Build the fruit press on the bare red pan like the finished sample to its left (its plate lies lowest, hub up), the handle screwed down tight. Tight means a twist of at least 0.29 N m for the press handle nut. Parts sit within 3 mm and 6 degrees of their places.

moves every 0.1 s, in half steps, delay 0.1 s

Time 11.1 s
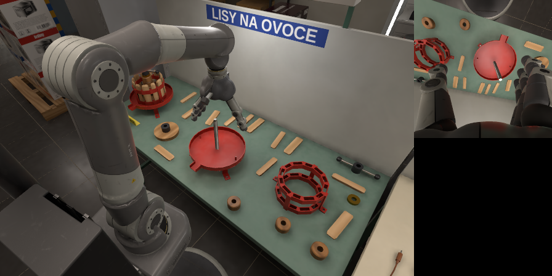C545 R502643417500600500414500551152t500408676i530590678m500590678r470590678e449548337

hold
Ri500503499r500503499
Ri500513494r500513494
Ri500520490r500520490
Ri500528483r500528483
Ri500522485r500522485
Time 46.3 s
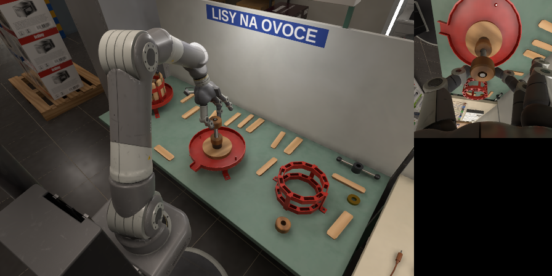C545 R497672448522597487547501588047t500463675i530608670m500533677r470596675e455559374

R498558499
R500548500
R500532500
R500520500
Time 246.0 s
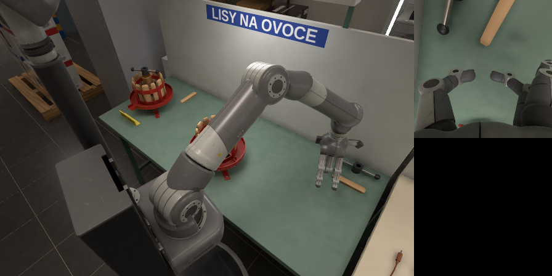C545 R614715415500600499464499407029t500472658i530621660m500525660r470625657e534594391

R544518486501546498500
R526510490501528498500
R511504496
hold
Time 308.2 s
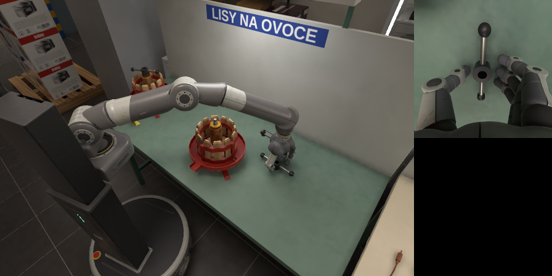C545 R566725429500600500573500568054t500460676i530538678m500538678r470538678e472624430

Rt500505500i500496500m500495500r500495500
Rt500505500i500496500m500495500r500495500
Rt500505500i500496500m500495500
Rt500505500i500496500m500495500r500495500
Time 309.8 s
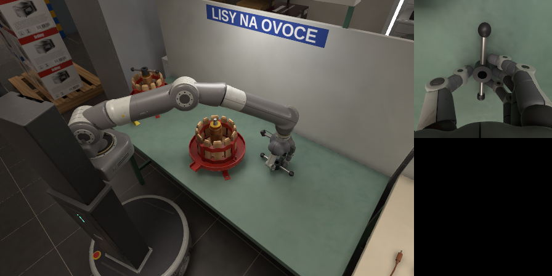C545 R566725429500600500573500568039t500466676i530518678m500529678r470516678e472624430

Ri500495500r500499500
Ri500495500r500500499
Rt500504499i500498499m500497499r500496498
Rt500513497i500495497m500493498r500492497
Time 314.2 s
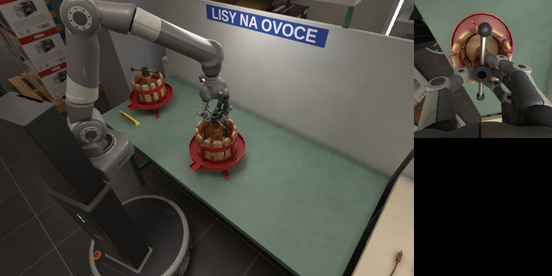C545 R498666448501600501591499541034t500468675i530511678m500526678r470511678e409554434

R500502500500586500500
R500502500500588500500
R500500500500588500500
R500500500500588500500
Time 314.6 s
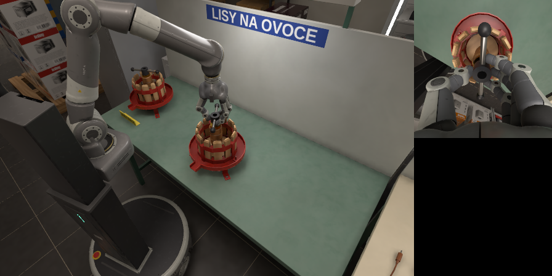C545 R498666447501600500598499479034t500468675i530511678m500526677r470511678e409554437

R500502500500588500500
R500502500500588500500
R500500500498582499500
R500500500498572499500
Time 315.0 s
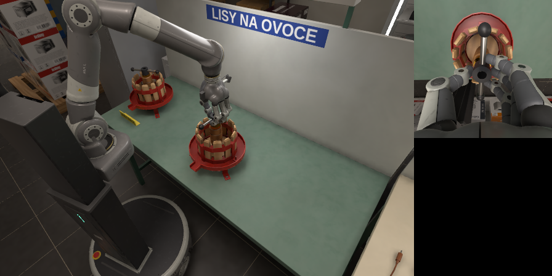C545 R498666447501600499563499422034t500468675i530511678m500526677r470511678e408554439

R502500501500550500500
R502500501500522500500
hold
hold
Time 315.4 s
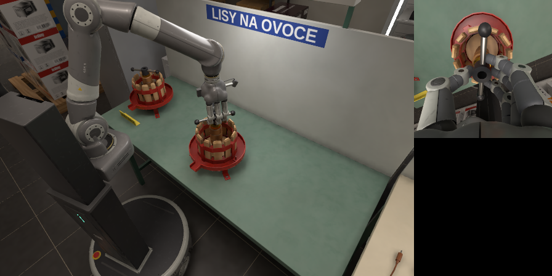C545 R497666447500600499529499404034t500468675i530511678m500526678r470511678e408555442

R502502501t500516495i500491496m500492498r500491497
Rt500505499i500497499m500497499r500497499
Rt500499500i500501500m500501500r500501500
Rt500498500i500502500m500502500r500502500
Rt500497500i500503500m500503500r500503500
Rt500496500i500504500m500504500r500504500
Rt500487500i500520500m500512500r500515499
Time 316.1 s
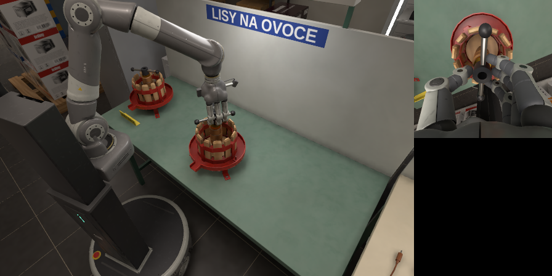C545 R498666447500600498529498404040t500466676i530515678m500529678r470514679e408555442

Rt500480500i500529500m500517501r500524500
Rt500475500i500534500m500524500r500531500
Rt500471500i500526501m500527500r500535500
Rt500474500i500529500m500523499r500528501
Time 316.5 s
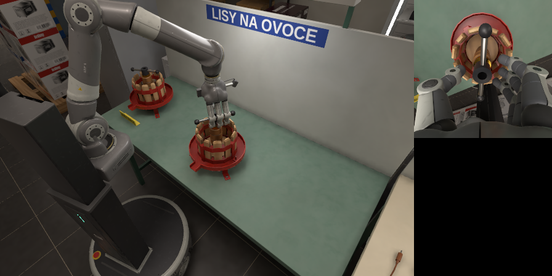C545 R498666447500600498529498404081t500445676i530545679m500549679r470540679e408555442

Rt500471500i500530499m500527500r500527500
Rt500475499i500526499m500527500r500529499
Ri500519500m500518501r500524500
R508494493496500499500t500494500m500507500r500515499
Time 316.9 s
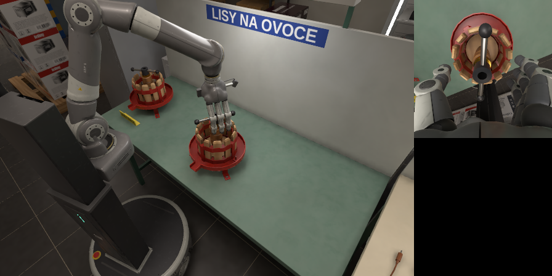C545 R498666447501600498530498404148t500413676i530579679m500584679r470577679e408555442

R524482483490500497500t500499501m500504500r500506500
R538476474481500495500i500505499m500503499r500504499
R548474469473500492500t500498500m500503499
R547482473478500493500i500504499
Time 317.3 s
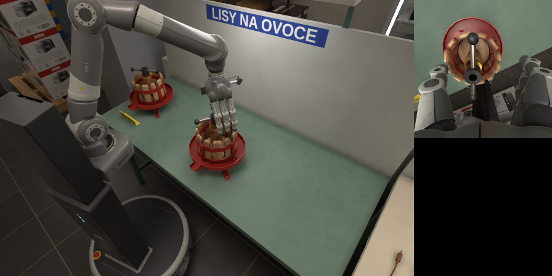C545 R504662443503599488529487405152t500409677i530588679m500590678r470589679e410556444

R539492480488500496500
R539500467r500501500
R549500444
R539500424
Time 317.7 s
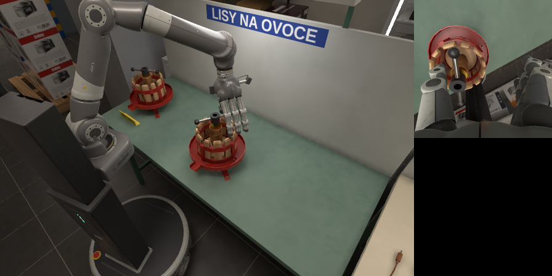C545 R513661435506598480529479407152t500407676i530591678m500590678r470590678e415559448

R512502410t500501500
R477500410
R443500427t500502501
R421500455
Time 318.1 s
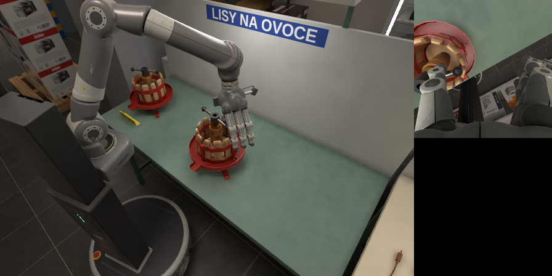C545 R513661417506598480529479406152t500407675i530591678m500591678r470591678e418559443

R409500489t500502501
R413500526
R429500558
R457500581
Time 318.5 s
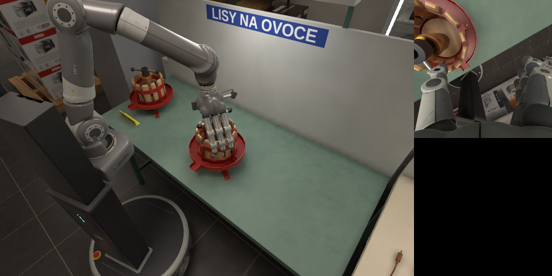C545 R495661417507598480529479406152t500409677i530591678m500591678r470591678e402552434

R488502593t500498499
R525502588
R559502574t500497498
R581502543
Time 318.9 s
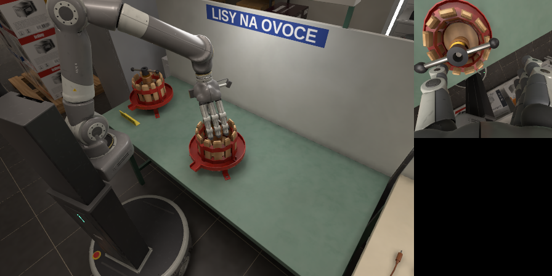C545 R493661434507598480529479407152t500409677i530591678m500591678r470591678e400551437

R592502509t500497499
R585502473
R571502442
R542500418t500501501
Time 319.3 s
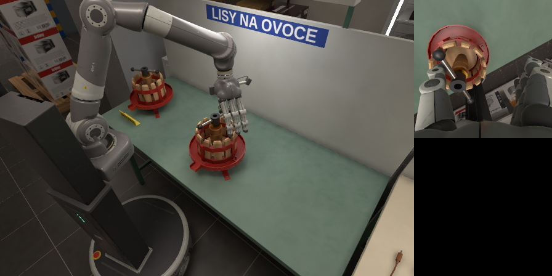C545 R514662436505598480529479407152t500405675i530591678m500591678r470591678e415559448

R509498405t500503501
R473498412
R439500429t500504502
R418500458t500503501
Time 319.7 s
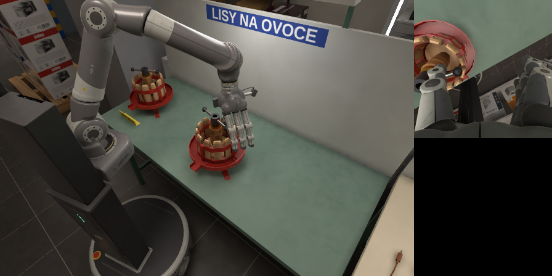C545 R515662419506598480529479406152t500406675i530591678m500591678r470591678e419559443

R408500491
R414500529
R430502562
R460502583t500498499
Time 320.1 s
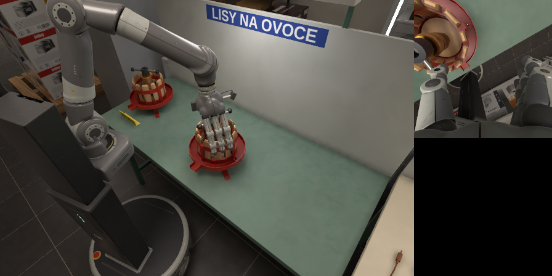C545 R494662418507598480528479406152t500410677i530591678m500591678r470591678e402551434

R495502593
R530502588t500496499
R560502570
R580502540t500497499
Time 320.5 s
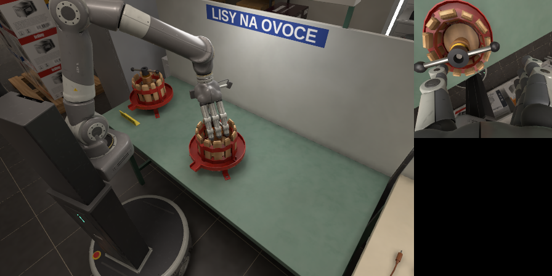C545 R496662436506598480529479407152t500408676i530591678m500591678r470591678e401552438

R593500505
R586500468
R568502436
R538500416
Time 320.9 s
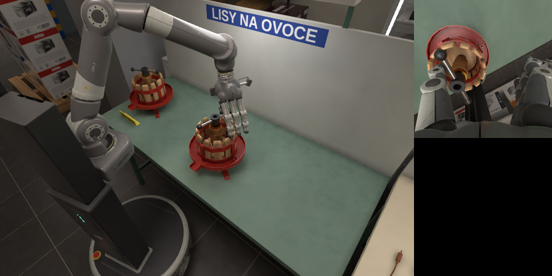C545 R514663435505598480529479407152t500406675i530591678m500591678r470591678e416560448

R506498405t500501500
R468500414t500502500
R436500432
R417500463t500502501
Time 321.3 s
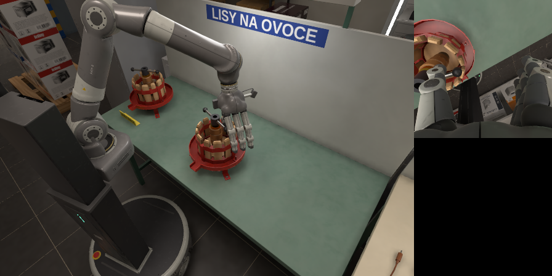C545 R512663416506598480529479406152t500406675i530591678m500591678r470591678e419559443

R408500497
R419500522t500501501
R444500532
R471500528
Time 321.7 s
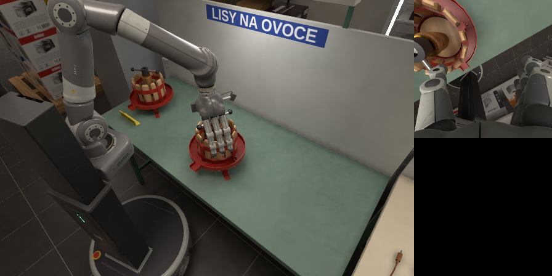C545 R494663416507598480529479406152t500408676i530591678m500591678r470591678e403552434

hold
R498500503t500499500
hold
hold
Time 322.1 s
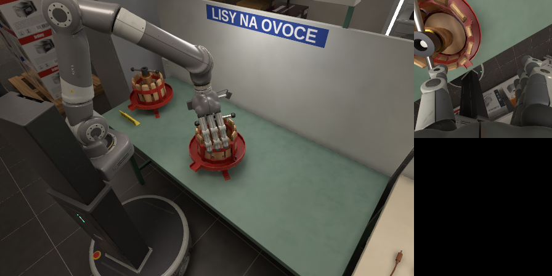C545 R492663419506598480529479407152t500408676i530591678m500591678r470591678e399551433

R494500521t500499499
R487500543
R493500563
R510500574t500496498
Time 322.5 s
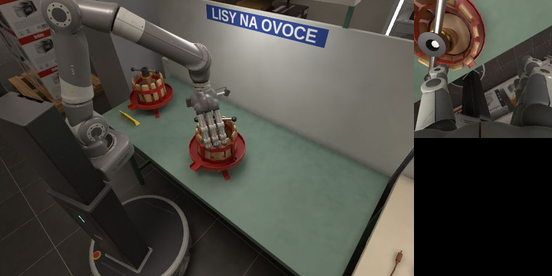C545 R490663425506598480529479407152t500410677i530591678m500591678r470591678e398550433

R539502574
R563502562502500501500
R581502533t500497499
R591502501
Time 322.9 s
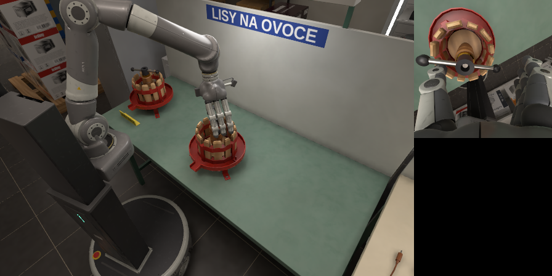C545 R500663440506598480529479407152t500407675i530591678m500591678r470591678e405554443

R584500464
R565500437t500501500
R534500418t500502501
R503500408t500503501
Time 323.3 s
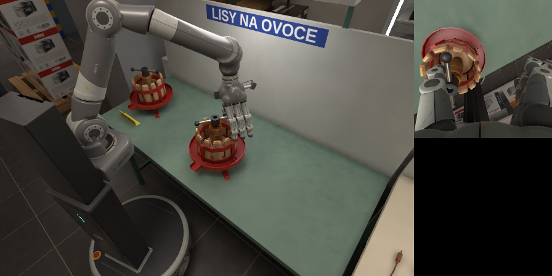C545 R517664430505598480529480407152t500404674i530591678m500591678r470591678e420561448

R467500416
R438500430t500504502
R417498463
R410500495
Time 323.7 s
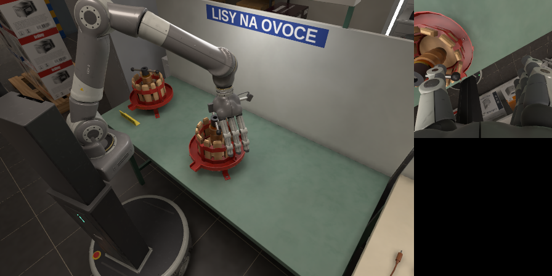C545 R508664414506598481529480406152t500407675i530591678m500591678r470591678e416557440

R417502531t500502501
R432502561
R463500583t500499500
R492500591t500498499
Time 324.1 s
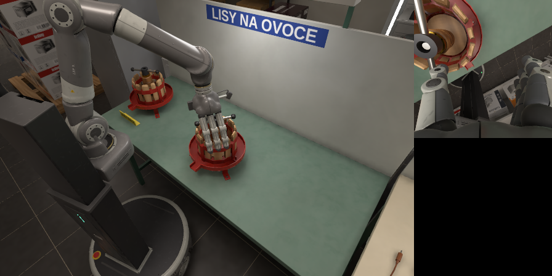C545 R491664422507598481529479406152t500410677i530591678m500591678r470591678e400551433

R519502579
R534502560t500498499
R539500538t500497499e533516529
R535500523
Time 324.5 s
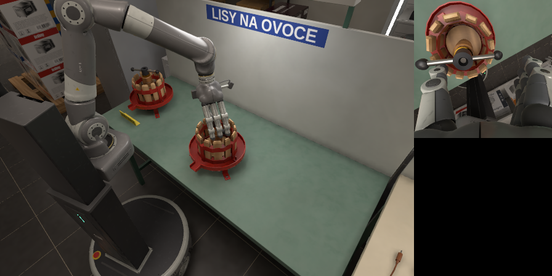C545 R496664438506598480529479407152t500408676i530591678m500591678r470591678e403553440

R527500511t500498499
R522500507
R518500506
hold
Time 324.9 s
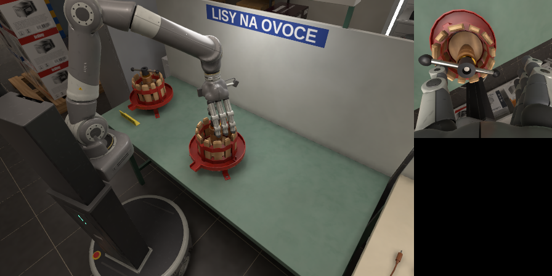C545 R500664440505598480531479407152t500408676i530591678m500591678r470591678e408555443

Rt500497498
hold
R508498503
R500498500
R491496495
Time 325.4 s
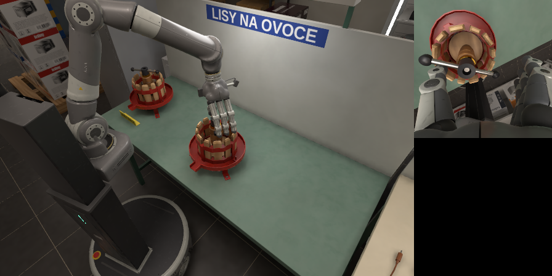C545 R500665440505598480532479408152t500408676i530591678m500591678r470591678e408555444

R482488491t500497499
R476478489
R479458491t500501501
R481440495
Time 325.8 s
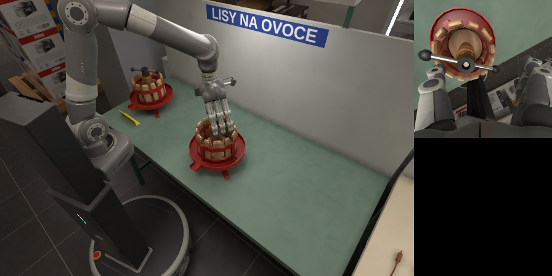C545 R497662438506598480530479407152t500405675i530591678m500591678r470591678e404553440

R468438495
R449444490
R437448489t500501500
R435450489
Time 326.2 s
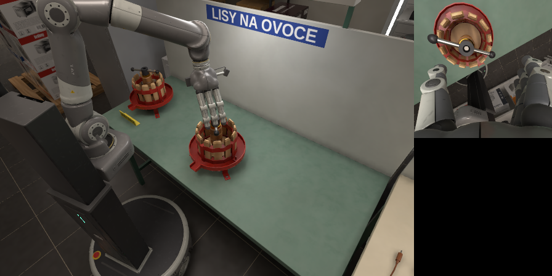C545 R490649437506598481529480406152t500406676i530591678m500591678r470591678e394549430

R443458491
R457470494
R477484497
hold
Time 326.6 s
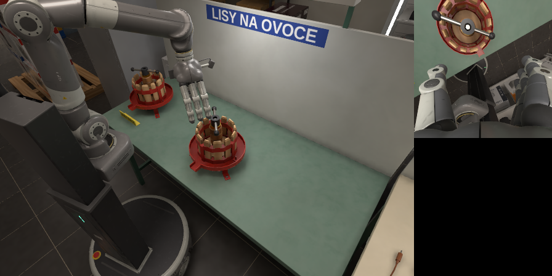C545 R477640435507598481529480406152t500407676i530591678m500591678r470591678e383548415

hold
hold
hold
hold
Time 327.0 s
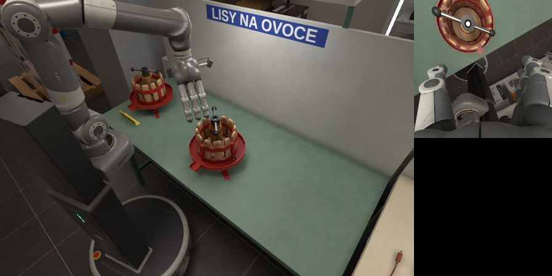C545 R476639435506598480529480406152t500407676i530591678m500591678r470591678e383548415

hold
hold
hold
hold
